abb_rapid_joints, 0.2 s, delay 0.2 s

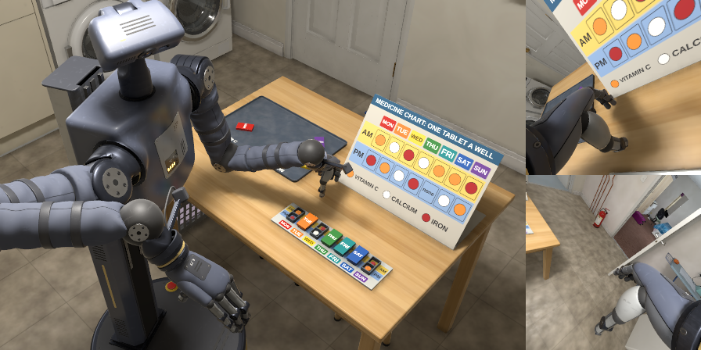R joints 35 122 -20 131 104 -53 31, 383 -380 390, 0 0 -100, 100 0 0, 96, tips 15 -12 123, 21 106 124, 4 106 125, -13 107 122, -28 104 102. L joints 6 13 -5 115 -25 -112 72, 436 344 62, 1 0 -100, -20 -98 0, 68, tips 15 -5 124, 24 -88 125, 6 -89 125, -10 -40 66, -21 -39 59. Torso joints 683. Base. Camera 661 -912 1236, -24 70 -67, 95 33 0
T_ROB_R: MoveAbsJ [34.6,122.1,-19.9,130.7,103.6,-53.5,31.1], vmax, fine, tool0;
T_ROB_R: g_MoveTo 96.0;
T_ROB_R: Set_thumb [14.9,-12.0,123.1];
T_ROB_R: Set_index [21.1,105.6,124.2];
T_ROB_R: Set_middle [3.9,106.3,125.3];
T_ROB_R: Set_ring [-12.6,106.7,121.6];
T_ROB_R: Set_little [-28.2,104.4,102.2];
T_ROB_L: MoveAbsJ [5.8,12.9,-5.4,115.0,-25.1,-112.3,71.9], vmax, fine, tool0;
T_ROB_L: g_MoveTo 68.3;
T_ROB_L: Set_thumb [15.3,-5.2,124.2];
T_ROB_L: Set_index [23.7,-88.5,125.2];
T_ROB_L: Set_middle [6.4,-88.6,124.9];
T_ROB_L: Set_ring [-10.2,-40.4,66.2];
T_ROB_L: Set_little [-21.3,-39.3,59.3];
Set_torso [683.1];
Set_base [0.0,0.0,0.0];

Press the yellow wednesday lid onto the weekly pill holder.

T_ROB_L: MoveAbsJ [-4.3,15.0,11.2,120.4,-21.3,-107.4,66.5], vmax, fine, tool0;
T_ROB_L: g_MoveTo 68.7;
T_ROB_L: Set_thumb [15.5,-5.5,124.3];
T_ROB_L: Set_index [23.6,-88.7,125.2];
T_ROB_L: Set_middle [6.4,-88.8,124.9];
T_ROB_L: Set_ring [-10.3,-40.5,65.5];
T_ROB_L: Set_little [-20.9,-39.3,59.2];
Set_base [0.0,0.1,0.0];
